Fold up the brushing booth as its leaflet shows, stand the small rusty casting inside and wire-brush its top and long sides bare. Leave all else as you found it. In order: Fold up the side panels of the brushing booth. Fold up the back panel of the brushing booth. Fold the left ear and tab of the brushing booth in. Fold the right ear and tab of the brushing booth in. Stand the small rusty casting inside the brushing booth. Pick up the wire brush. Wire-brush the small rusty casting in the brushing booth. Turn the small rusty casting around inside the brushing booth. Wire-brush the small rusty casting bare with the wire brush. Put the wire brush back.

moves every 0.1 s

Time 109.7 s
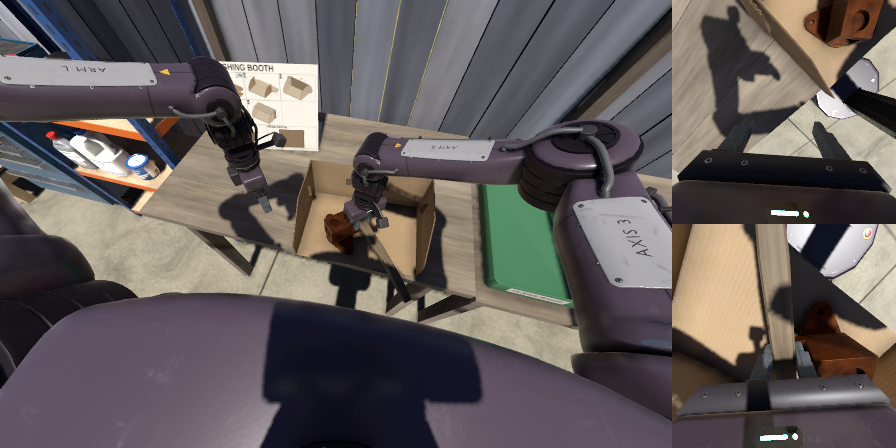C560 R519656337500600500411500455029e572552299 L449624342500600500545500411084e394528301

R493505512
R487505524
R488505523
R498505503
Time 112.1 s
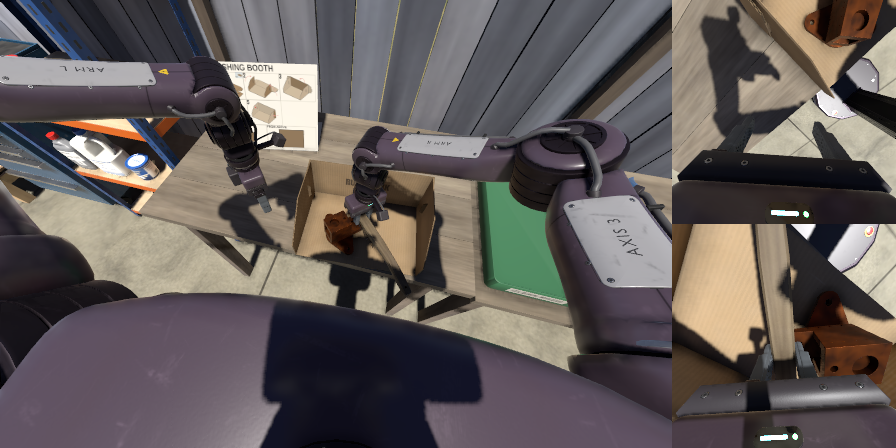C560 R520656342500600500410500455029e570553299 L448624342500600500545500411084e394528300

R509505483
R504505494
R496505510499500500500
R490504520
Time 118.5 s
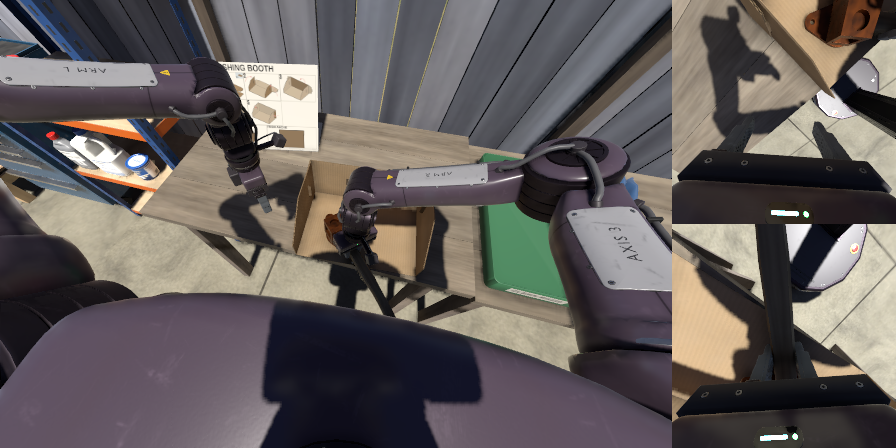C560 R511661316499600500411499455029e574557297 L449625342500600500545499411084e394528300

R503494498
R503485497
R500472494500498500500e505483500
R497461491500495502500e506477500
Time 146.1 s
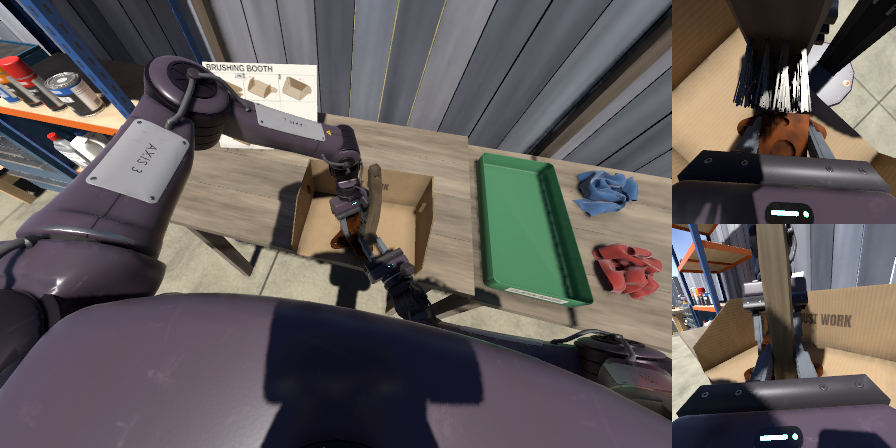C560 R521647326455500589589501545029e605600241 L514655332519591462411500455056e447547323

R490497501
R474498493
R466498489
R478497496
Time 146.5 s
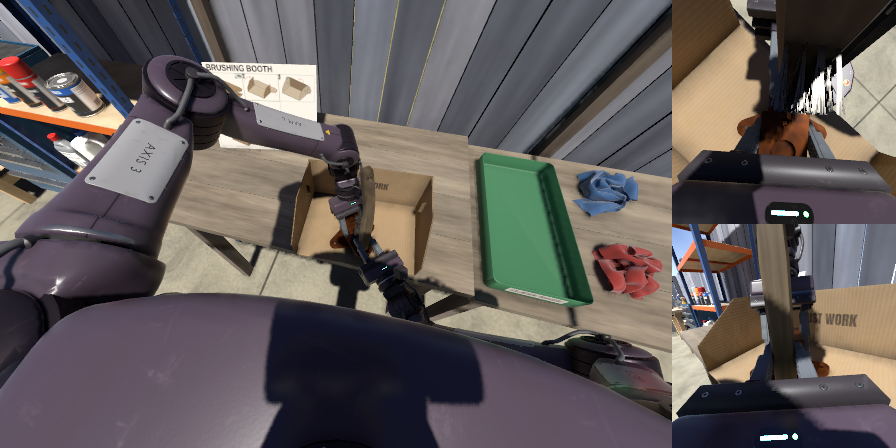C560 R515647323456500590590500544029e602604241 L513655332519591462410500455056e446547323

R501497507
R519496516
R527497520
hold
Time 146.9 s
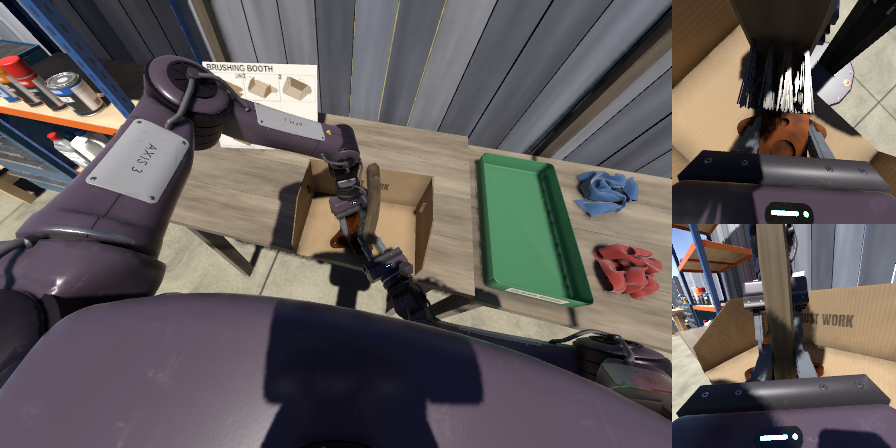C560 R519647325455500589589501545029e605601241 L514655332519591462411500455056e447547323

R491497502
R474496494
R466496489
R478497496
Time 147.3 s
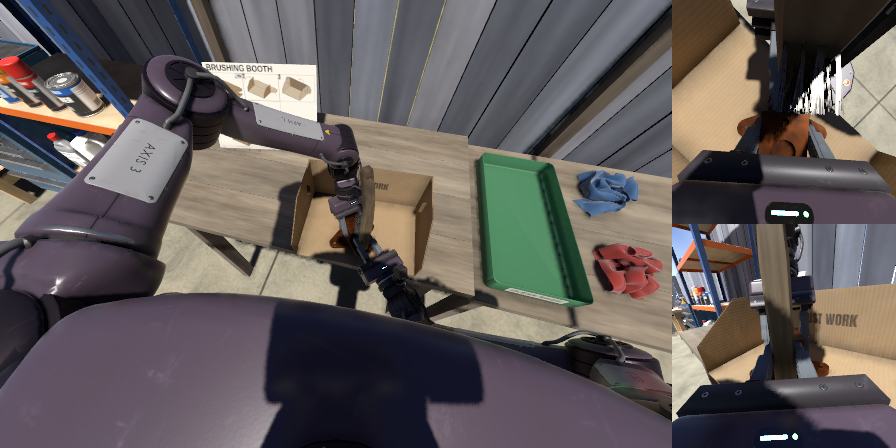C560 R515647323456500590590500544029e602604240 L513655332519591462411500455056e446547323

R501497507
R519497516
R527497520
R515497514
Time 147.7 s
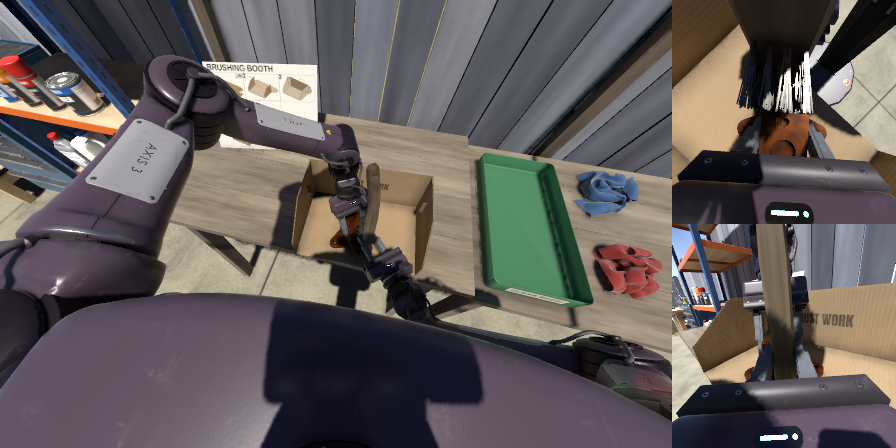C560 R519647326455500589589501545029e605601240 L514655332519591462411500455056e447547323

R491497502
R474497494
R465497489
R478497496
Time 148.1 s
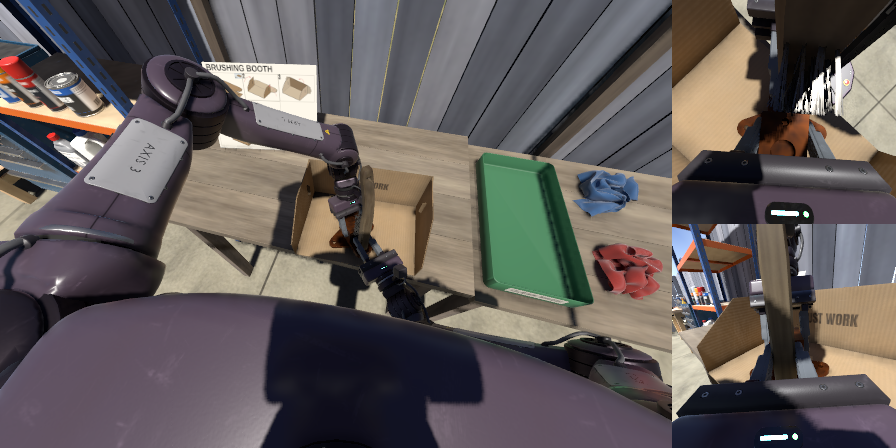C560 R514647323456500590590500544029e601604240 L513655332519591462411500455056e446547323

R502496508
R519497516
R527497521
hold
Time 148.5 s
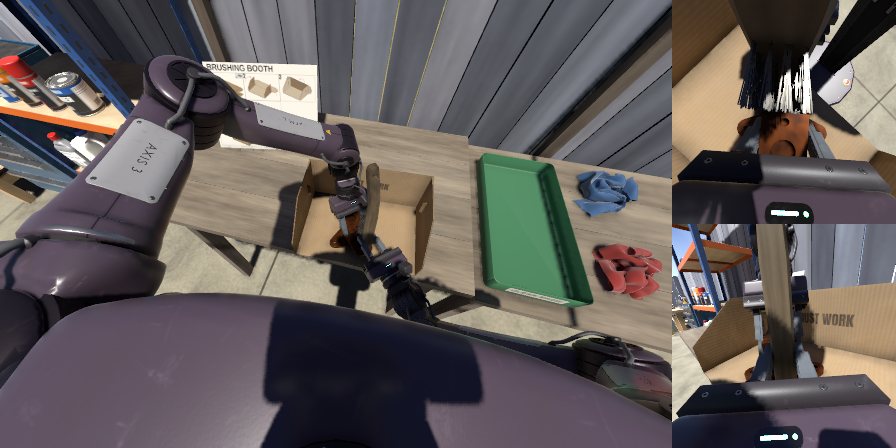C560 R519648326455500589589501545029e605601240 L514655332519591463411500455056e447547323

R492496502
R475496494
R465497489
R477497495
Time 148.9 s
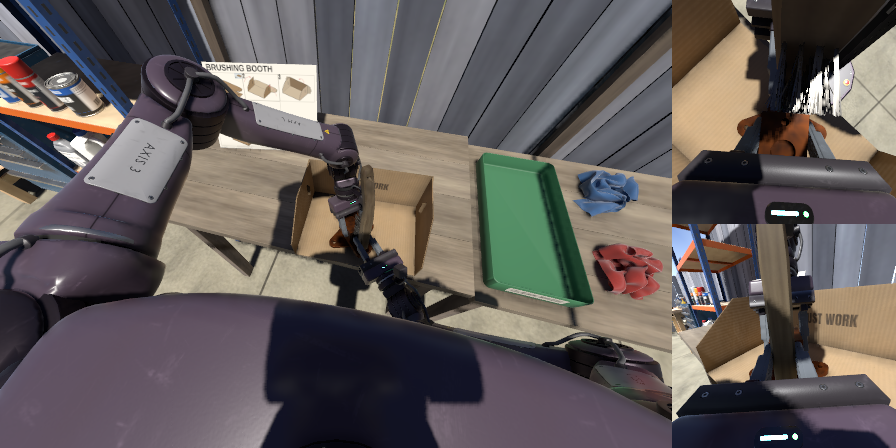C560 R515647323456500590590500544029e601604240 L513655332519591463411500455056e446547323

R501497507
R519497516
R527497521
R515496514
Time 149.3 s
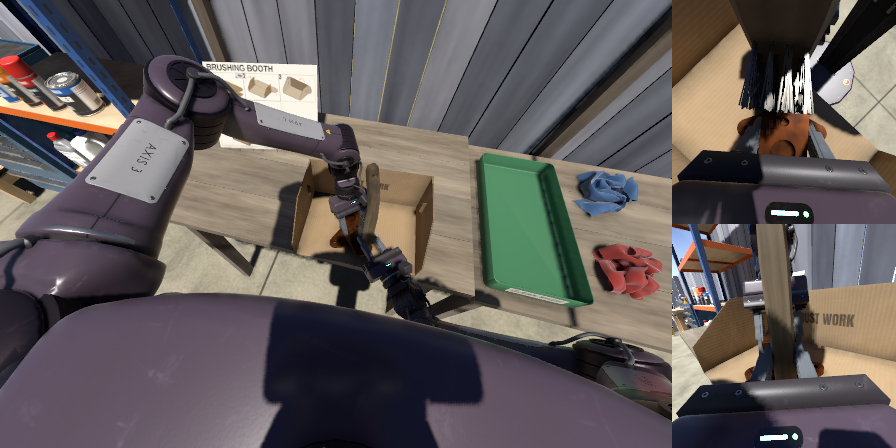C560 R519648326455500589589501545029e605601240 L514655332519591463411500455056e447547323

R492496503
R475496494
R465496489
hold
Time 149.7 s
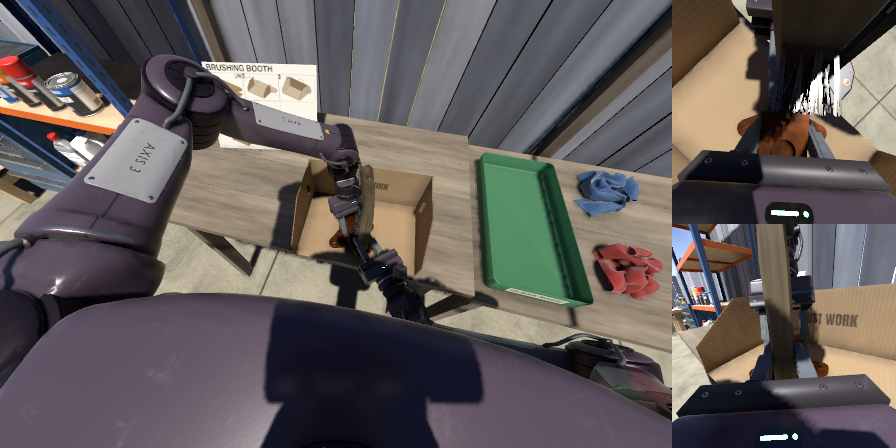C560 R515647323456500590590500544029e601604239 L513655332519591463411500455056e446547323

R501497507
R519497516
R527497521
hold
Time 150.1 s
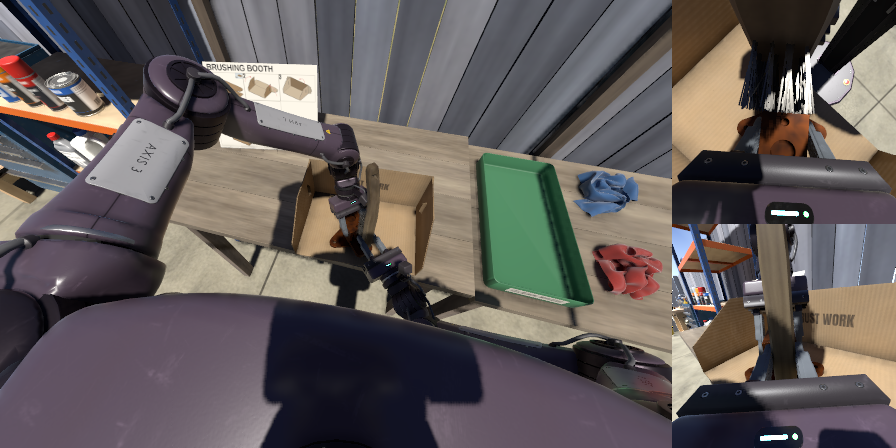C560 R521647327455500589589501545029e605601239 L514655332519591463411500455056e447547323

R492496502
R475497494
R466497489
hold
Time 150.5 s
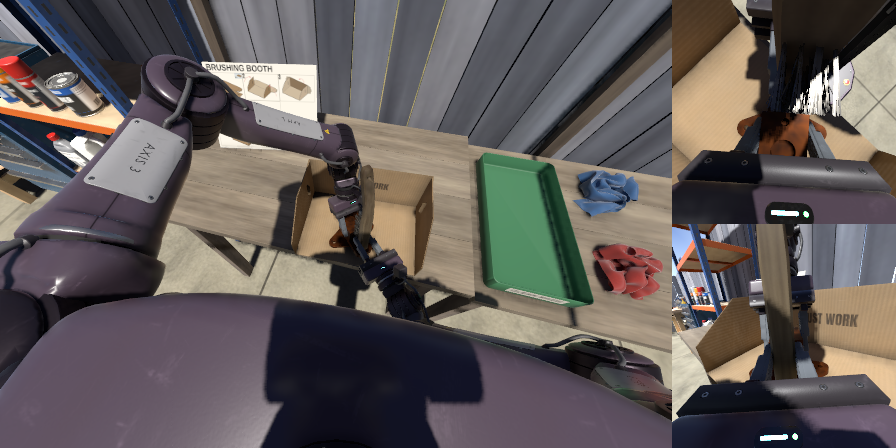C560 R516647324456500590590500544029e601604239 L513655332519591463411500455056e446547323

R501496507
R519497516
R527497521
R515496514
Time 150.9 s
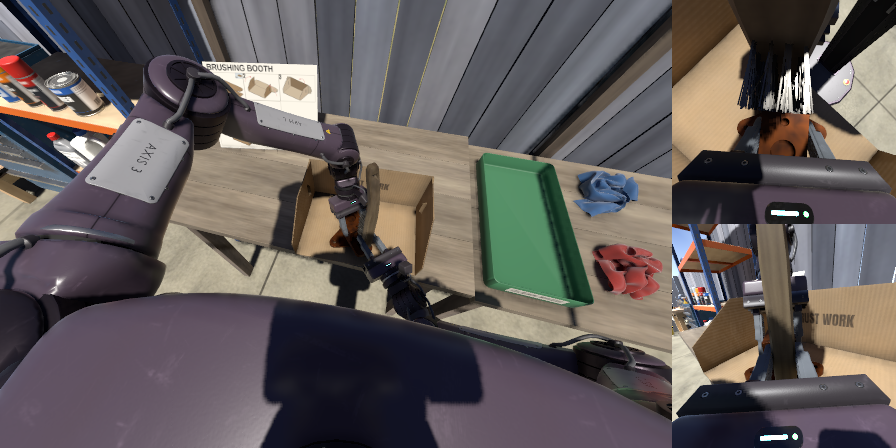C560 R519647326455500589589501545029e605602239 L514655332519591463411500455056e447547323

R492496502
R475497494
R465497489
R478496495
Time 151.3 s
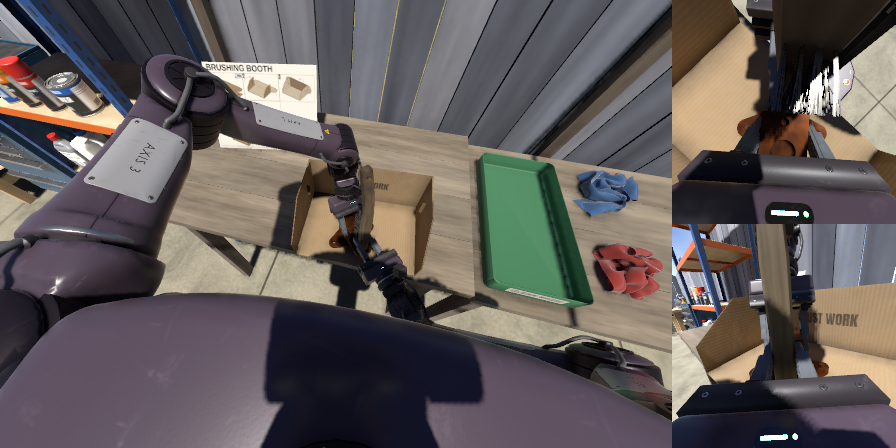C560 R516648324456500590590500544029e601605238 L513655332519591463411500455056e446547323

R501496507
R519497516
R527497521
hold
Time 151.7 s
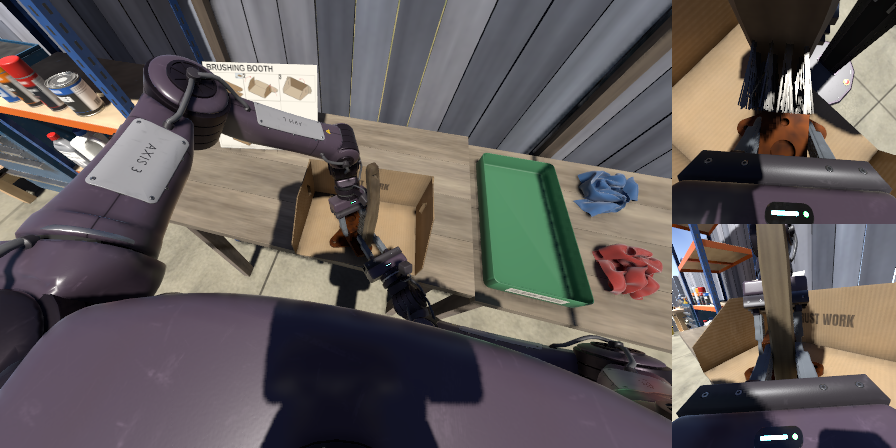C560 R521648327454500589589501546029e605602238 L514655332519591463411500455056e447547323

R492496502
R475496494
R466497489
hold
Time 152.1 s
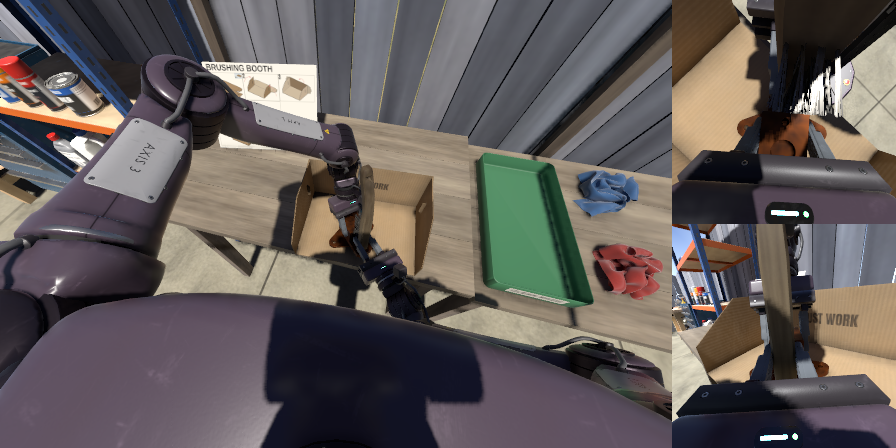C560 R515647324456500590590500544029e601605238 L513655332519591463411500455056e446547323

R501497508
R519497516
R528496521
R515496514
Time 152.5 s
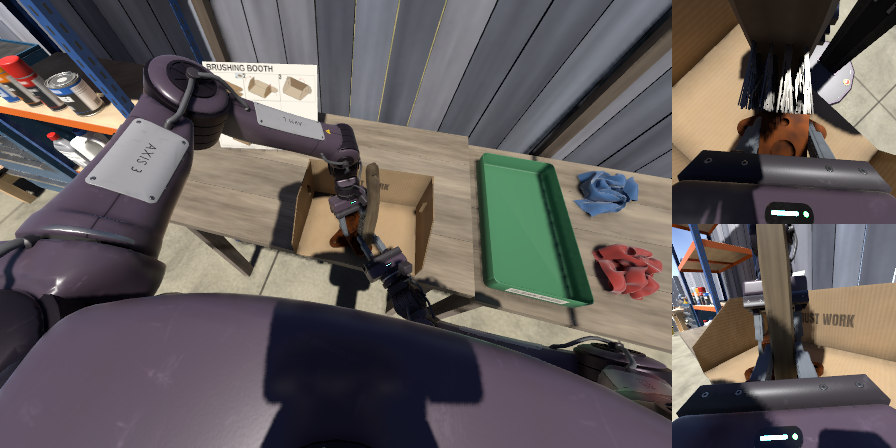C560 R521648327455500589589501545029e605602238 L514655332519591463411500455056e447547323

R492496502
R474497493
R466497489
hold
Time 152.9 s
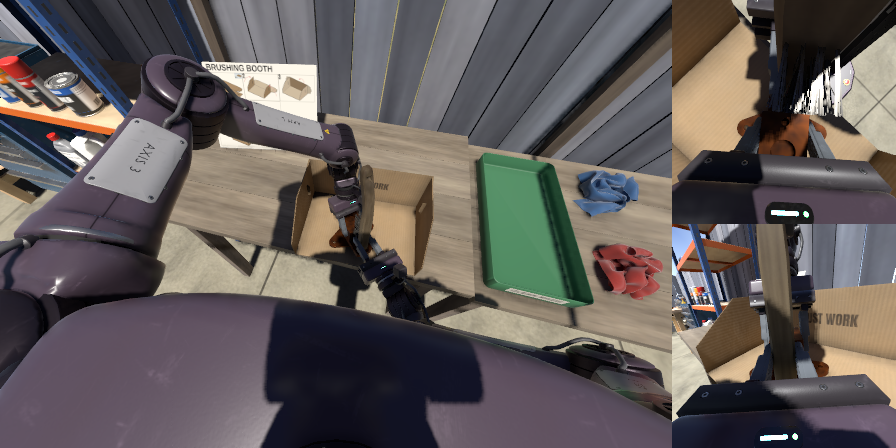C560 R515647324456500590590500544029e601605238 L513655332519591463411500455056e446547323

R501496507
R512496513
R509497511
R502497507
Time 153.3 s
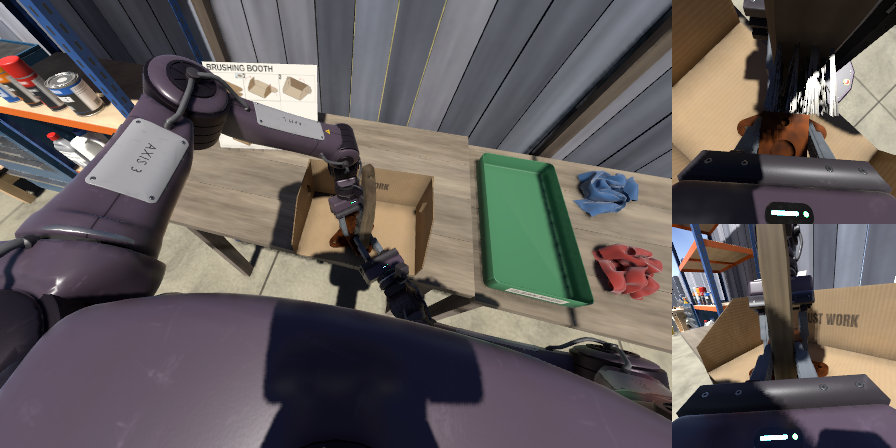C560 R517647325454500589589501546029e603603238 L513655332519591463411500455056e447547323

hold
hold
R507497492
R514497478
R516502465
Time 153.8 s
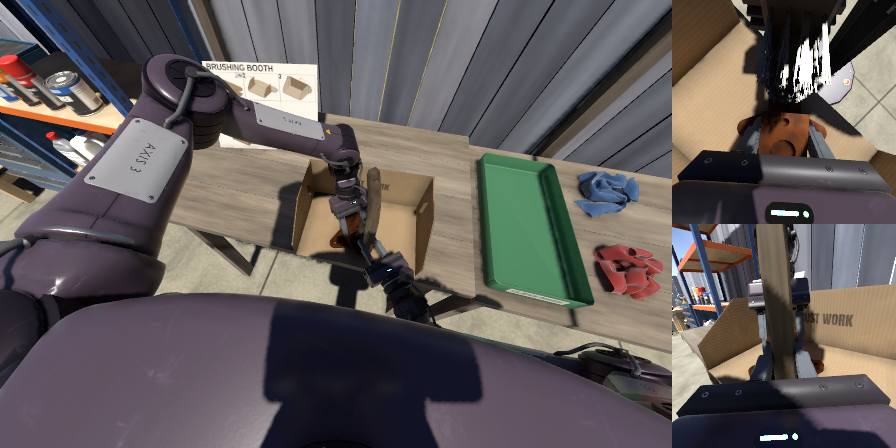C560 R520647320455501589589500545029e606602234 L514655331519591463411500455056e447546322

R517506465
R510515478
R502521493
R497514503
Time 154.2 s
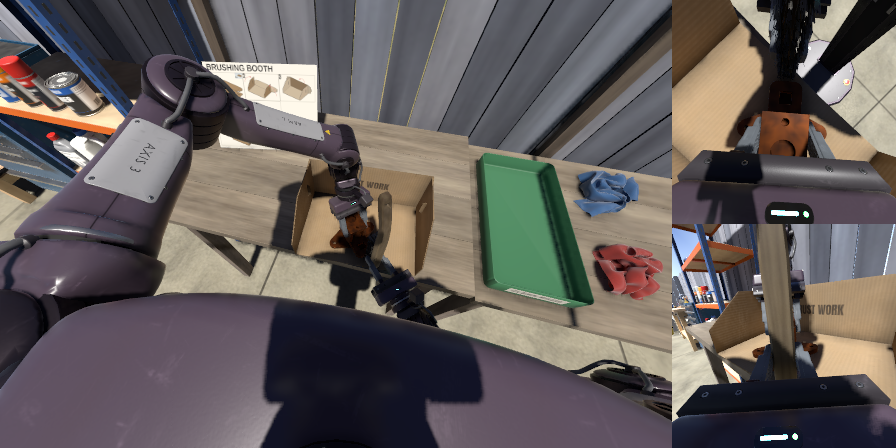C560 R525653311455500589589500545029e606602230 L514655332519591463411500455056e446547323

R497505507
R507500509
R514499512
R502497506
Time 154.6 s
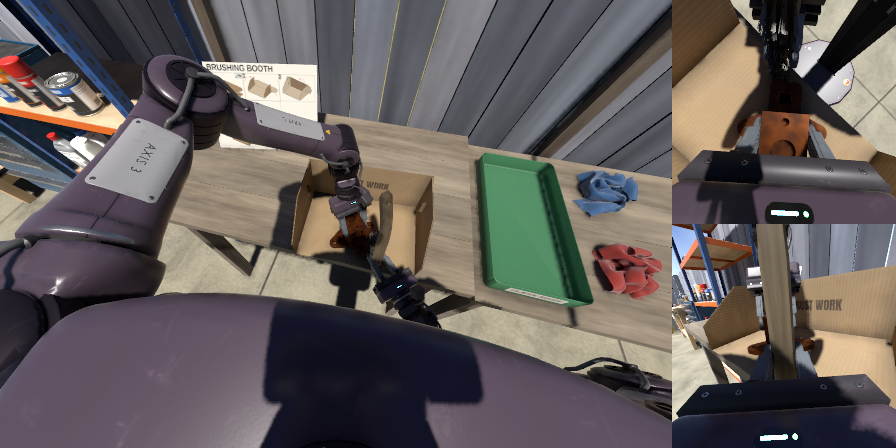C560 R526655313455501589589501545029e606601231 L514655332519591463411500455056e447547323

R486497497
R475497492
R477497493
R492496501
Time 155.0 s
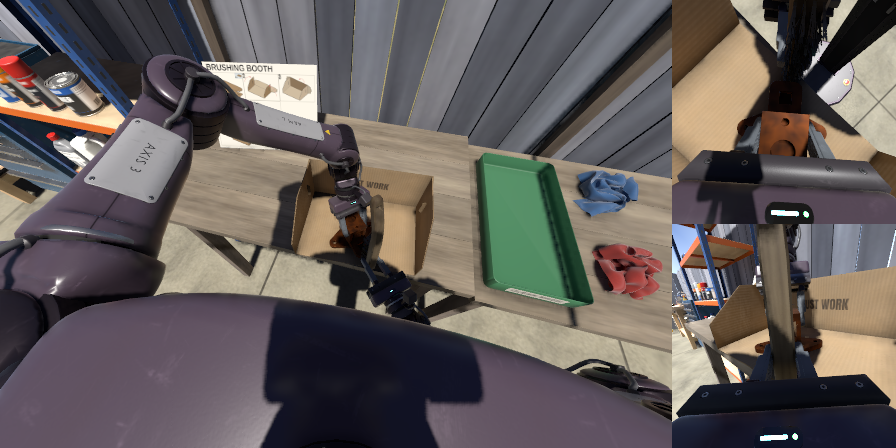C560 R521655311456501590590500544029e603604230 L514655332519591463411500455056e446547323

R509497509e504496507
R520497515
R518497514
R503496506
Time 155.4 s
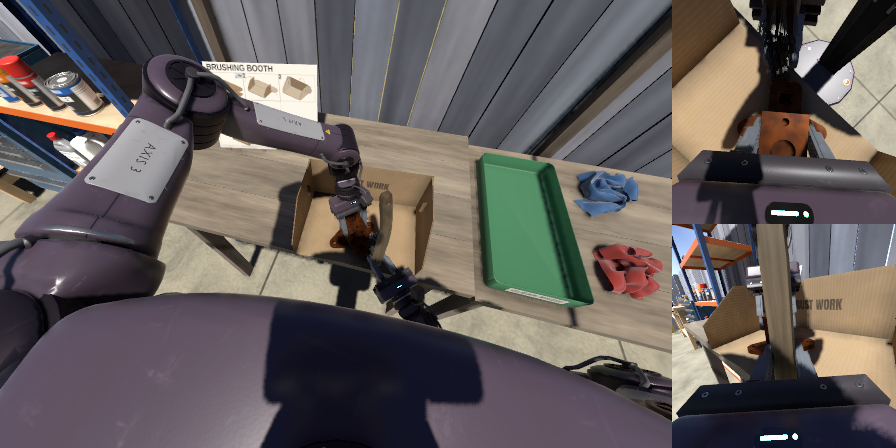C560 R527655314455501589589501545029e606601231 L514655332519591463411500455056e446547323

R486497498
R475497492
R476496493
R492496501
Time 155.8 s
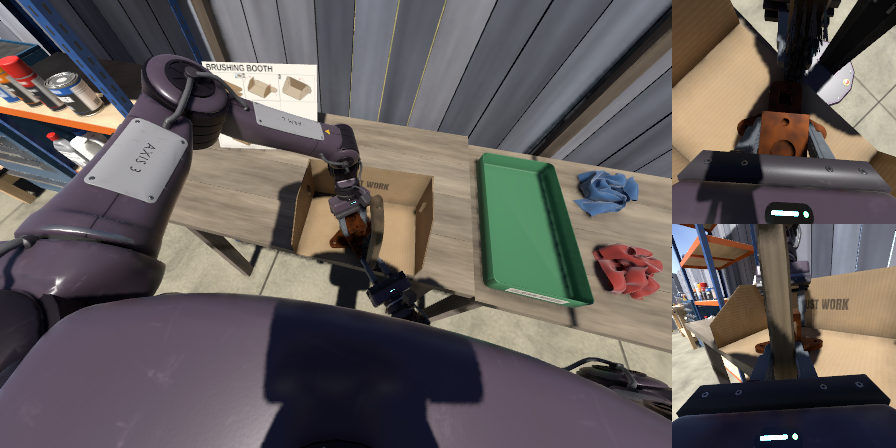C560 R521655311456501590590500544029e603604231 L514654332519591463411500455056e446547323

R509497510
R520497515
R519496515
R503497506
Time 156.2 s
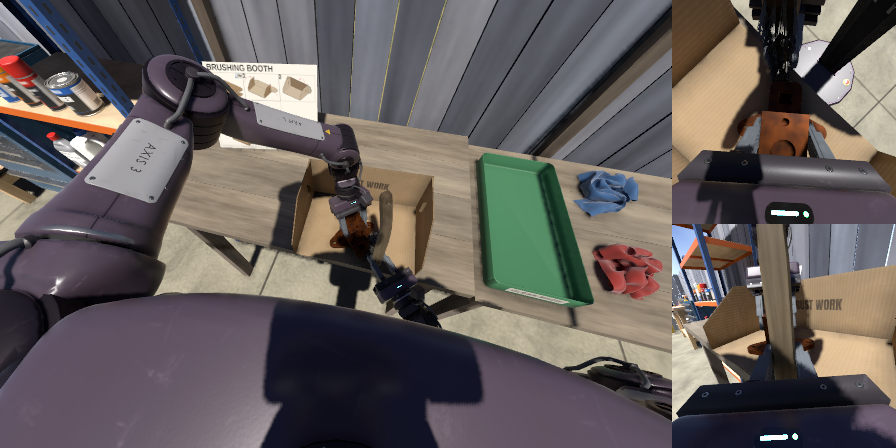C560 R527655314455501589589501545029e606601231 L514655332519591463411500455056e446547323

R486497497
R475497492
R476497493
R492497500
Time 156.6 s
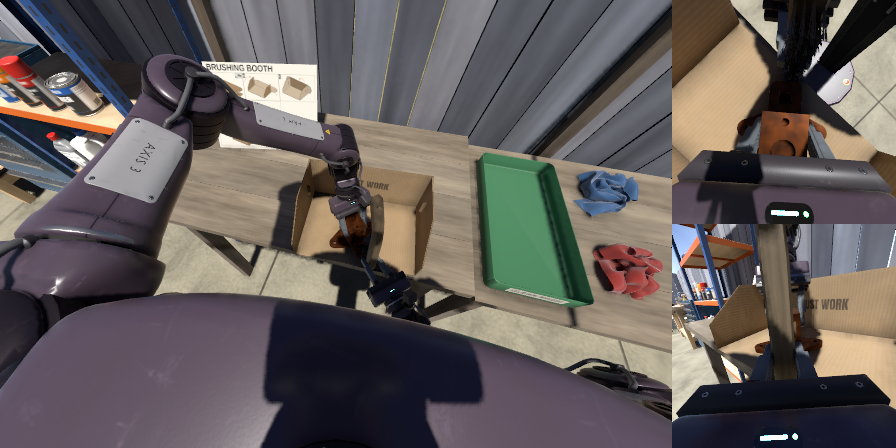C560 R521655311456501590590500544029e603604230 L514654332519591463411500455056e446547323

R508495507
R514486502
R511477490
R509475481
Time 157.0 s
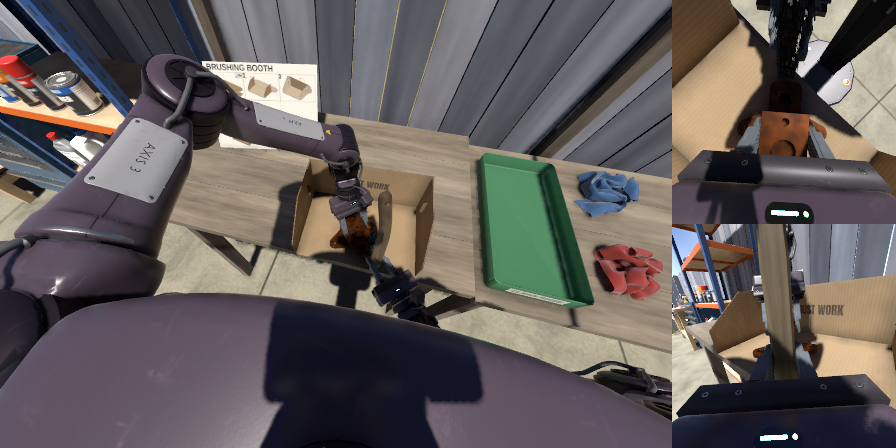C560 R525650310455500589589500545029e608600228 L514654331519591463411500455056e447546323

R509477481
R505485488 L499498495
Re502497503 L498495495499503500500
L496494495499511500500
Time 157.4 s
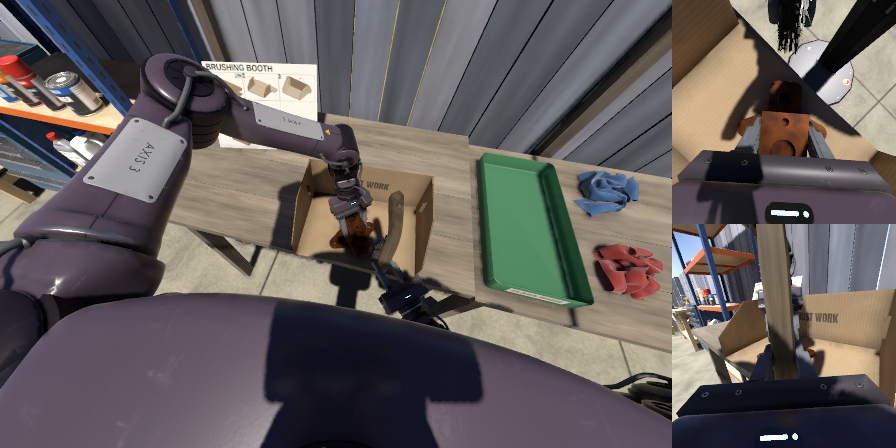C560 R528644304455500589589501545029e612595226 L513654331518591463410500456055e446546323

L493493497499520500500e521497498
R499499498 L491493500500526500500e526499497
L492493501500530500500e532500497
L492493502500531500500e533503494
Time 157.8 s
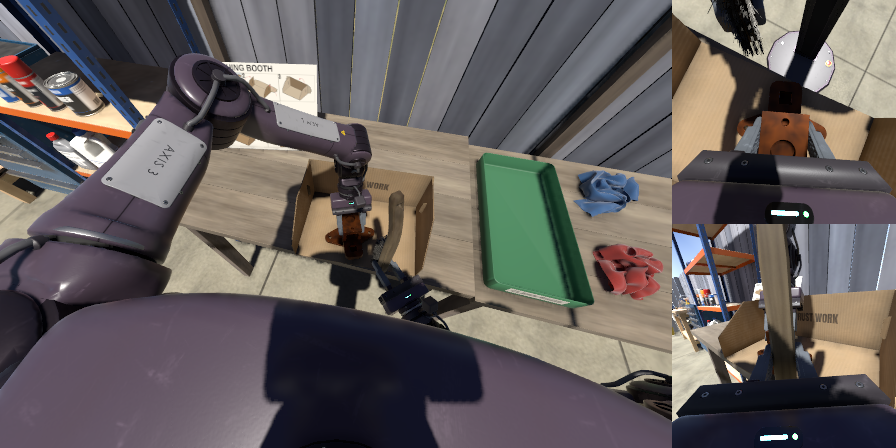C560 R528644305455500589589500545029e612595226 L510654331503591458400500493056e456546321

L491493502500531500500e531505493
L490493502500530500500e530500492
L490493502500530500500e528499490
L490493503500531500500e527498490
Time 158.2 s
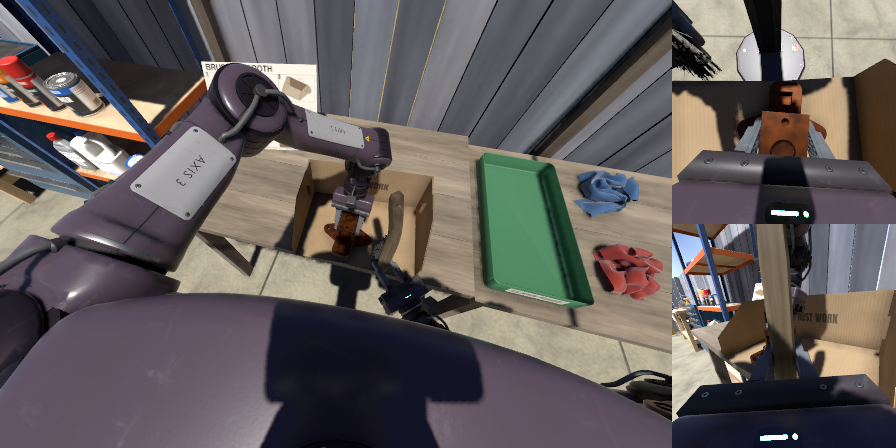C560 R528644305455500589589500545029e612595226 L507655331486591460406500535055e468548318

L491493504500531500500e525496490
L491493504500530500500e520495490
L491493504500530500500e515495493
L492493503500527500500e509497496
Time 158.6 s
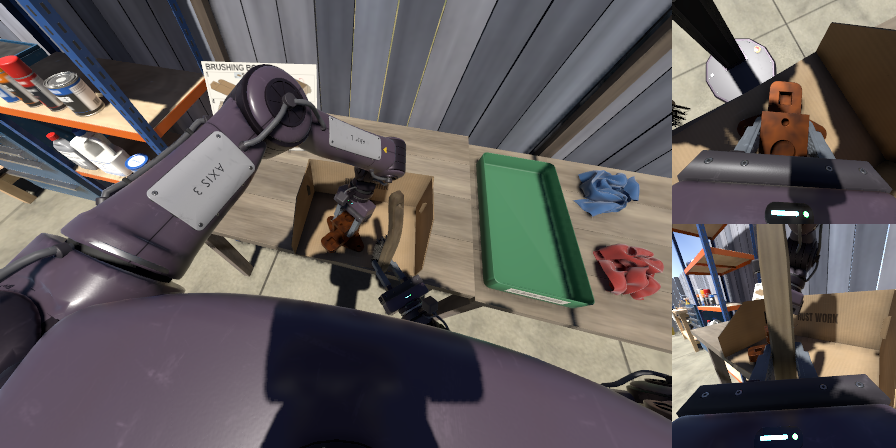C560 R528644305455500589589501545029e612595226 L503654333468590472433500574056e476546315

L493493503500521500500
L496495501500512500500
L498497500
L499499499e502506500
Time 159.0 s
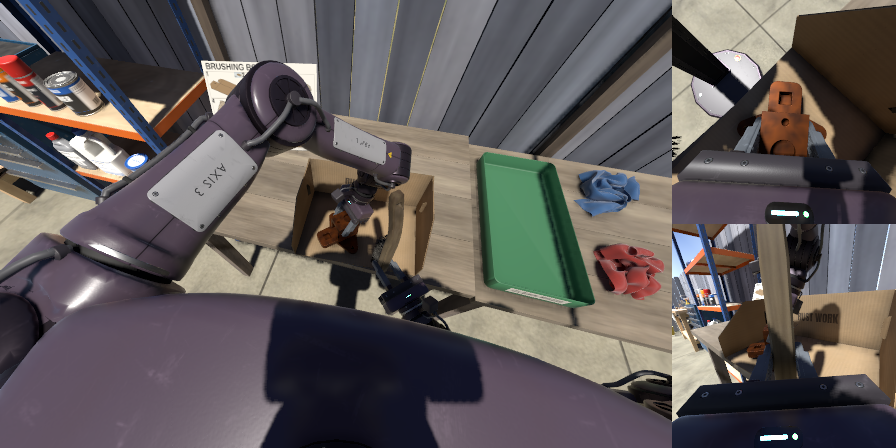C560 R528643305455500589589500545029e612595226 L501654335462590481455500589056e477544314

L499500499500500500518e501509500
hold
hold
hold
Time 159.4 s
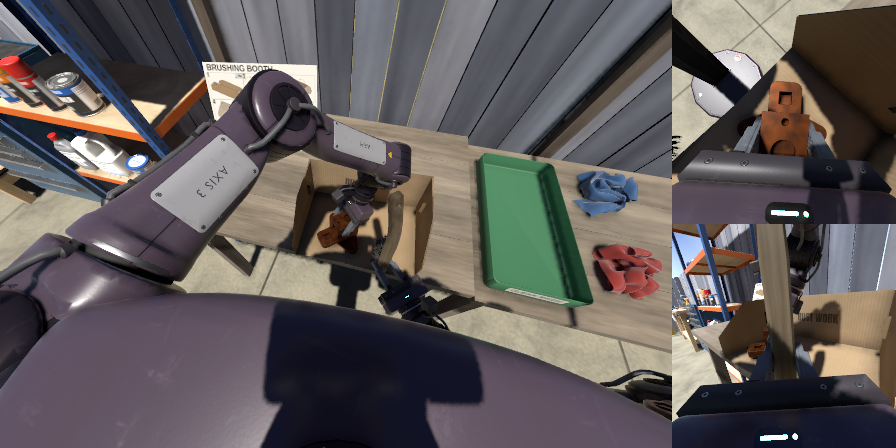C560 R528644305455500589589500545029e612595227 L501655336462590481455500589063e477547315

hold
hold
L498498498
L498489498
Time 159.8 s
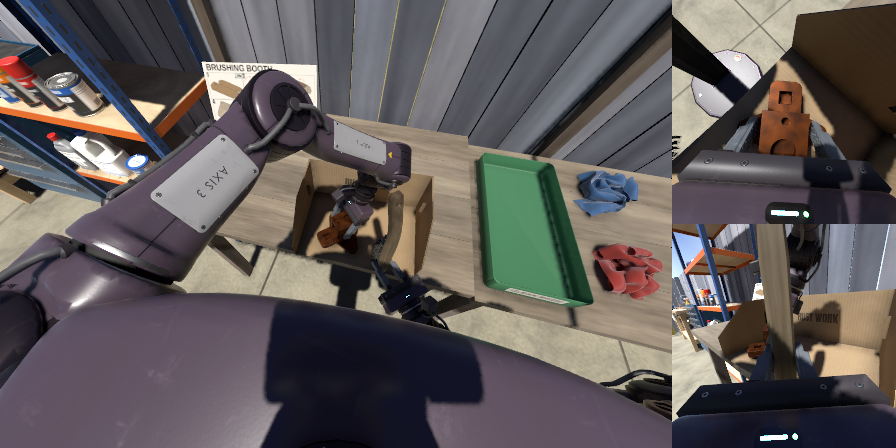C560 R528644305455500589589500545029e612595227 L501655335462590481455500589074e477547315

L499479499
L499474502501500497500
R498499500 L497476507503500494500
R492500508 L494487519507500486500
